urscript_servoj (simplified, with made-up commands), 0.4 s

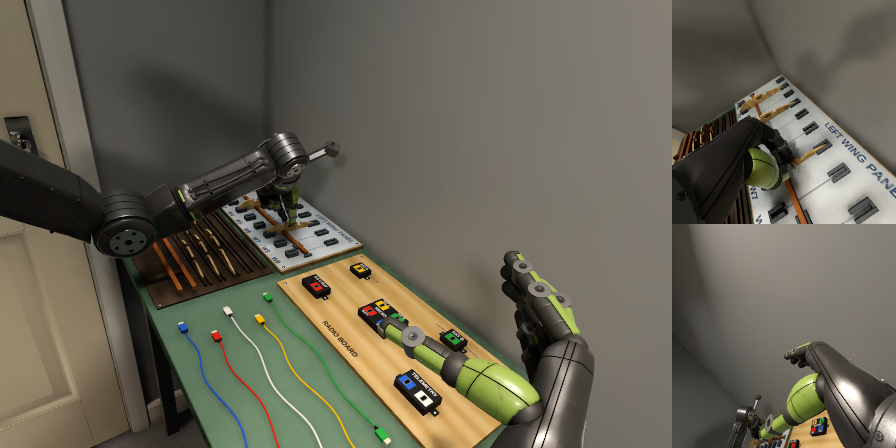R joints 2 24 34 118 -74 61 -150, 417 -277 287, 19 98 7, 94 -20 26, 96, tips 15 -12 123, 21 106 124, 4 106 125, -13 107 122, -28 104 102. L joints 45 6 -14 70 -22 -101 88, 623 284 36, 21 -5 -98, -14 -99 2, 5, tips 16 -37 124, 22 -58 124, 5 -57 123, -10 -40 66, -21 -39 59. Torso joints 453. Base. Camera 174 -407 484, 57 67 -49, 79 -61 9
right: servoj([0.0322, 0.4167, 0.5878, 2.0592, -1.2848, 1.0657, -2.6221])
right: rq_move(0)
right: set_thumb([0.015, -0.012, 0.123])
right: set_index([0.021, 0.106, 0.124])
right: set_middle([0.004, 0.106, 0.125])
right: set_ring([-0.013, 0.107, 0.122])
right: set_little([-0.028, 0.104, 0.102])
left: servoj([0.7886, 0.1041, -0.2507, 1.2168, -0.3799, -1.7545, 1.5285])
left: rq_move(241)
left: set_thumb([0.016, -0.037, 0.124])
left: set_index([0.022, -0.058, 0.124])
left: set_middle([0.005, -0.057, 0.123])
left: set_ring([-0.010, -0.040, 0.066])
left: set_little([-0.021, -0.039, 0.059])
set_torso([0.453])
set_base([0.000, 0.000, 0.0000])

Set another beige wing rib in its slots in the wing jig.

right: servoj([0.0315, 0.4166, 0.5880, 2.0603, -1.2850, 1.0656, -2.6216])
left: servoj([0.6684, 0.2648, -0.2012, 1.5343, -0.2101, -1.7607, 1.2026])
left: rq_move(225)
left: set_thumb([0.016, -0.033, 0.124])
left: set_index([0.023, -0.060, 0.125])
left: set_middle([0.006, -0.060, 0.125])
left: set_ring([-0.010, -0.040, 0.065])
